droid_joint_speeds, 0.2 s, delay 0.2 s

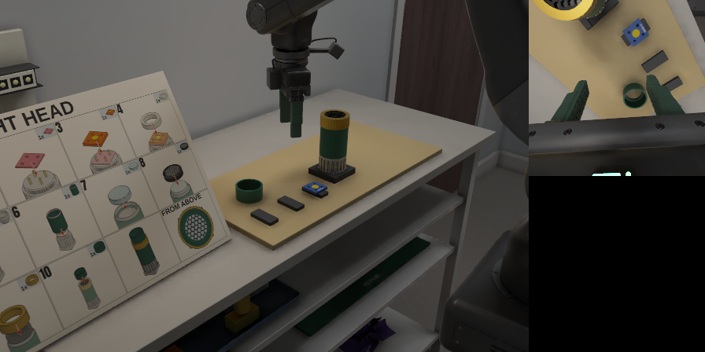R joints 1 41 78 0 61 -53, 593 -76 153, -1 0 -100, -79 61 0, 72. Torso joints 460. Base. Camera -36 760 560, 57 -69 -45, -77 -64 0

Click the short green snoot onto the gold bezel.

[-0.26, 0.28, -0.07, 0.00, -0.20, 0.26, 0.34, 0.000, 0.000, 0.000, 0.00]
